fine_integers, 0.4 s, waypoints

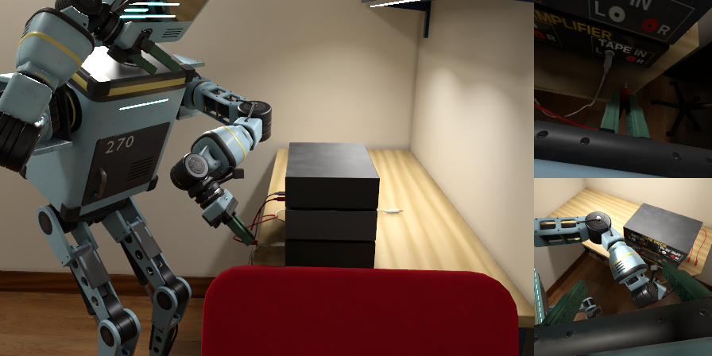R 353 -107 447, 32 70 -63, 94 -33 12, 110. L 543 -55 56, 60 25 -76, 47 -88 8, 11. Base. Camera 1164 -887 551, -53 78 -32, 83 56 -1
35343,-10670,44680,-20154,-15188,-10511,11000,54262,-5521,5565,-27661,-7283,-10492,1069,0,0,0

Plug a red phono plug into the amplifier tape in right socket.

35313,-10660,44732,-20146,-15189,-10521,11000,56251,-4838,3702,-27546,-7510,-10460,44,6,10,0
